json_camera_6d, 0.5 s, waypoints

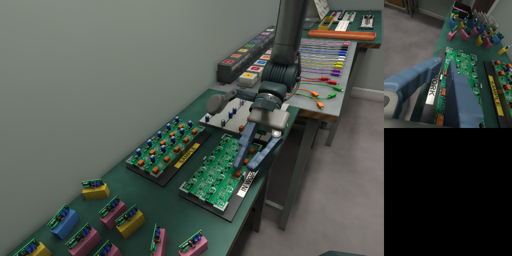R 110 84 498, -45 87 -22, -81 -29 50, 14. Base. Camera 424, -9 -80 -59
{"arm": {"position": [0.110, 0.084, 0.498], "rotation": [-0.370, -0.406, -0.836, -0.814, -0.292, 0.502], "gripper": 0.014}, "base": [0.000, 0.000, 0.000]}

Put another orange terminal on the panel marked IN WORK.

{"arm": {"position": [0.204, -0.024, 0.622], "rotation": [-0.351, -0.404, -0.845, -0.837, -0.269, 0.477], "gripper": 0.018}, "base": [0.000, 0.000, 0.000]}
